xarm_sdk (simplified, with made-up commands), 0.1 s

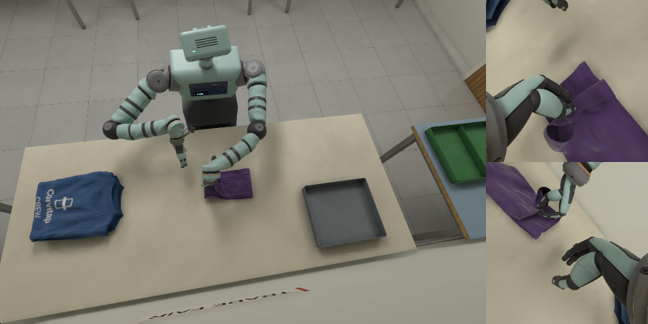R 437 -162 77, 0 0 -100, 100 0 0, 34, tips 13 16 105, 18 63 105, 4 63 105. L 562 -28 38, -6 51 -86, -9 85 52, 0, tips 14 -36 104, 20 -47 105, 3 -48 105. Base. Camera 955 -18 1202, -39 12 -92, 15 99 6
right.set_servo_cartesian([436.5, -161.5, 77.3, 179.9, -0.1, 90.2])
right.set_gripper_position(358)
right.move_thumb(12.8, 16.0, 104.6)
right.move_index(17.7, 62.5, 105.2)
right.move_middle(3.5, 62.7, 105.4)
left.set_servo_cartesian([561.8, -27.6, 37.7, 148.8, -0.3, -173.7])
left.set_gripper_position(0)
left.move_thumb(13.9, -35.5, 103.6)
left.move_index(19.9, -46.9, 105.4)
left.move_middle(3.0, -47.6, 104.6)
base.move(0.0, 0.0, 0.0)

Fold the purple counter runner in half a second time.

right.set_servo_cartesian([436.5, -161.4, 77.3, 179.9, -0.1, 90.2])
right.set_gripper_position(361)
right.move_thumb(12.2, 16.6, 104.6)
right.move_index(17.7, 62.1, 105.2)
right.move_middle(3.6, 62.8, 105.3)
left.set_servo_cartesian([560.9, -28.8, 36.0, 149.8, -0.1, -173.7])
left.move_thumb(14.9, -53.7, 95.3)
left.move_index(16.7, -33.7, 99.3)
left.move_middle(3.7, -42.3, 102.5)
base.move(0.0, 0.1, 0.0)
